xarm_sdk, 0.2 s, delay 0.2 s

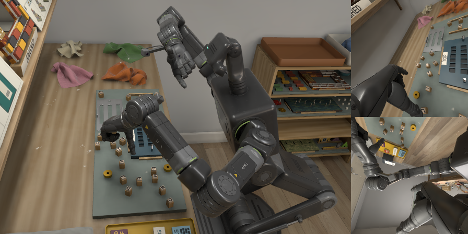R 378 119 390, 20 88 43, -37 48 -80, 72, tips 15 -12 123, 16 105 124, 6 44 75, -10 40 67, -22 39 60. L 559 167 142, 0 0 -100, -71 71 0, 72, tips 15 12 123, 15 -105 124, 6 -44 75, -10 -40 66, -21 -39 60. Base. Camera 592 1049 894, -19 -79 -58, -98 18 8
right.set_servo_cartesian([377.6, 118.8, 389.6, -61.4, 25.0, 0.0])
right.set_gripper_position(637)
right.move_thumb(15.1, -12.3, 123.0)
right.move_index(15.6, 105.5, 123.8)
right.move_middle(6.3, 43.7, 74.8)
right.move_ring(-10.2, 40.2, 66.5)
right.move_little(-21.8, 38.7, 59.7)
left.set_servo_cartesian([558.7, 166.9, 142.4, -179.9, -0.1, -135.1])
left.set_gripper_position(637)
left.move_thumb(15.1, 12.3, 123.0)
left.move_index(15.1, -105.4, 123.7)
left.move_middle(5.8, -43.9, 74.8)
left.move_ring(-10.1, -39.9, 66.4)
left.move_little(-21.2, -38.8, 60.0)
base.move(0.0, 0.0, 0.0)

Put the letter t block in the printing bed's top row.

right.set_servo_cartesian([493.9, 54.2, 420.3, 3.2, 74.7, 32.5])
right.set_gripper_position(636)
right.move_thumb(14.9, -12.0, 123.1)
right.move_index(15.5, 105.6, 124.0)
right.move_middle(6.3, 43.7, 74.7)
right.move_ring(-10.3, 40.1, 66.7)
right.move_little(-21.2, 38.7, 60.3)
left.set_servo_cartesian([558.4, 167.4, 141.7, -180.0, -0.1, -135.1])
left.set_gripper_position(635)
left.move_thumb(15.0, 12.0, 123.1)
left.move_index(15.0, -105.7, 124.2)
left.move_middle(6.3, -43.5, 75.4)
left.move_ring(-10.5, -40.5, 66.6)
left.move_little(-21.7, -38.7, 60.0)
base.move(-0.1, 0.0, 0.0)
